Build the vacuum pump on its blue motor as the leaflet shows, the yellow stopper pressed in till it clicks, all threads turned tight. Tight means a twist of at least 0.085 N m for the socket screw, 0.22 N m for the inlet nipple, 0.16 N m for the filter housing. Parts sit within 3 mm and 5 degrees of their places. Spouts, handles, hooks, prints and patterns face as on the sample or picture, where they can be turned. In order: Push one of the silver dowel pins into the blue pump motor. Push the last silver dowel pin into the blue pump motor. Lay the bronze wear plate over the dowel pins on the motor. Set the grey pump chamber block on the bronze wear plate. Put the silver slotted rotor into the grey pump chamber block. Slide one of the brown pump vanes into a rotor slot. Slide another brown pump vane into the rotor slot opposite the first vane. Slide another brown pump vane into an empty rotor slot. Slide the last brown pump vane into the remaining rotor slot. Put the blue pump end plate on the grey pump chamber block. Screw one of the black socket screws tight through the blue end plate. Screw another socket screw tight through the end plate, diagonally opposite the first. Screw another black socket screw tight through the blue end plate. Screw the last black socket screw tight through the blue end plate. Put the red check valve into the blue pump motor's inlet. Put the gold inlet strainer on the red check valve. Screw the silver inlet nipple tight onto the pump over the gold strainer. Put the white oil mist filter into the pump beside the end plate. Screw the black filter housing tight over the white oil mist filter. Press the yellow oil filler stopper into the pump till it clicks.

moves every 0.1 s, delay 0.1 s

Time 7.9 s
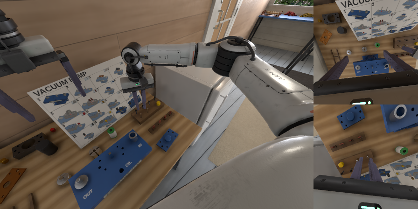C545 R478609349501600499405500470021e549535329 L420566312501600500566500575128e387508245

R498511501 L457526505500491501500
L460528505500492501500
R500500500 L467530504500494501500
L476529503501495500500
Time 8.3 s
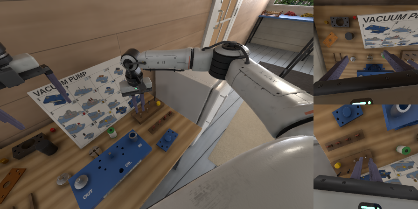C545 R477612349500600500405500470021e549537329 L402578314500600500557500582128e383515243

L486525501e495508497
L493518500
L499509501
hold
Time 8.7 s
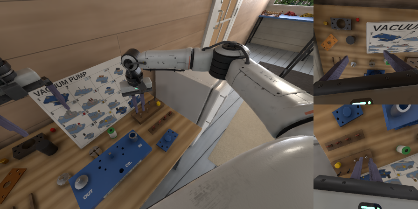C545 R477612349500600500405500470021e549537329 L398586315500600500555500583128e381518242

hold
hold
hold
R499508500
R499515500501500500500
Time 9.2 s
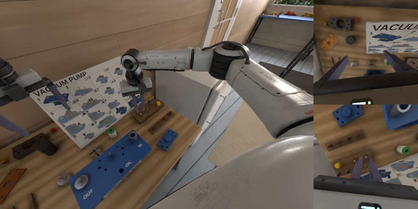C545 R477612349500600500405500470021e549537329 L399586315500600500555500583128e381519242

R499518500
R499515500
R500514499
R500512500
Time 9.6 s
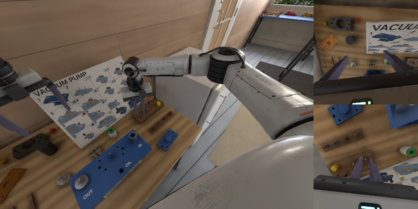C545 R477620349500600500405500470021e548540329 L399586315500600500555500583128e381519242

R500507500
hold
hold
R500500500500500500478
hold
